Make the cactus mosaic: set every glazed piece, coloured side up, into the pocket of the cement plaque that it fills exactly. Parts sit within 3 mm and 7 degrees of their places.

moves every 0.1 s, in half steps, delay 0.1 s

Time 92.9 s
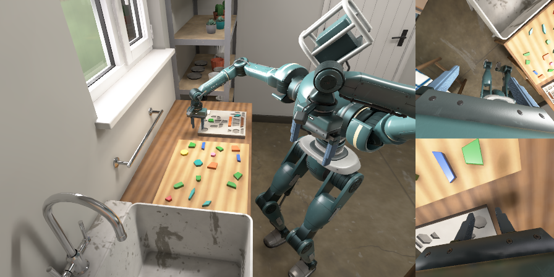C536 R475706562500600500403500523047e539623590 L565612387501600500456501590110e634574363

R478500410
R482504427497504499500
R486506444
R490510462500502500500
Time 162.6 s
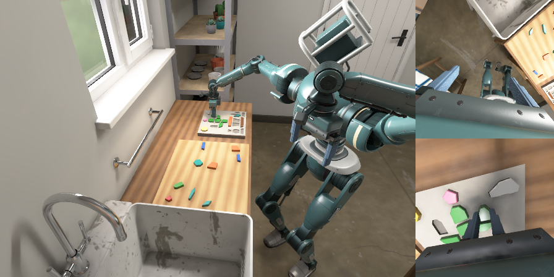C536 R500714612500600500514500599023e567625603 L565612386501600500456501590110e634574364

hold
R500502500
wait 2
R500502500500500500521
hold
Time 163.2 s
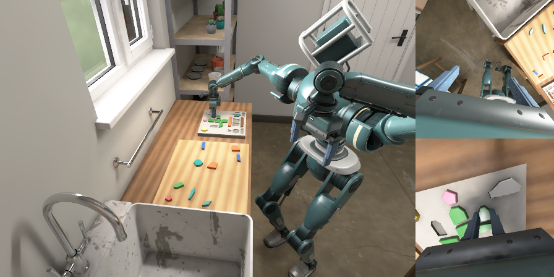C536 R500715612500600500514500599023e566625603 L565612386501600500456501590110e634574364

hold
hold
hold
hold
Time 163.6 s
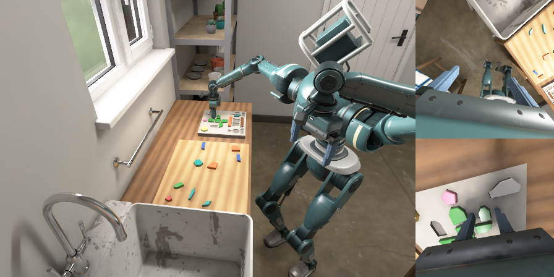C536 R500715612500600500514500599044e566625603 L565612386501600500456501590110e634574364

R500494500
R500482500
R500470496500498500500
R499462485500496500500e522504505
R498464470500490500500
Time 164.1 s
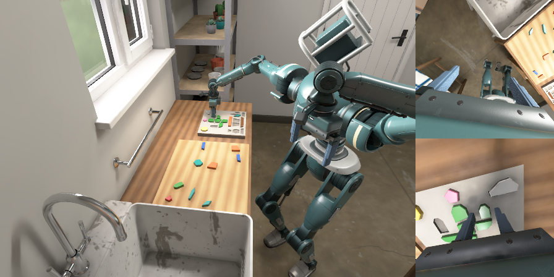C536 R500712612500600500514500599044e568625604 L565612387501600500456501590110e634574364

R498478450500482500500
R499492431500476500500
R497498412500470500500
R498500401499466498500e485500496
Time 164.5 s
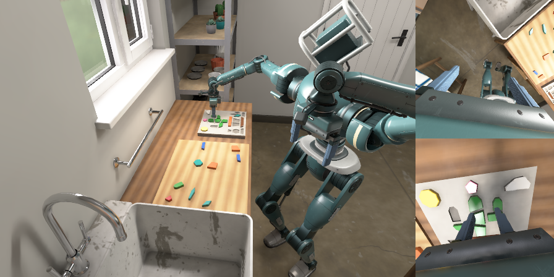C536 R500706602500600500501500600044e570625604 L565612386501600500456501590110e634574364

R497502394497464499500e475500495
R497502390498462501500e469500491
R497500390500462500500
R497500390499462498500
